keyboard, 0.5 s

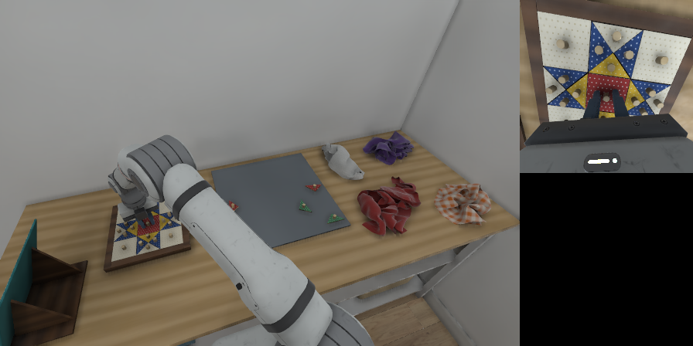R -405 741 527, -2 100 3, 86 0 51, 22. Base. Camera 1577, 0 68 73, 100 0 0

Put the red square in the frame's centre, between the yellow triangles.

> d1 r39 s1
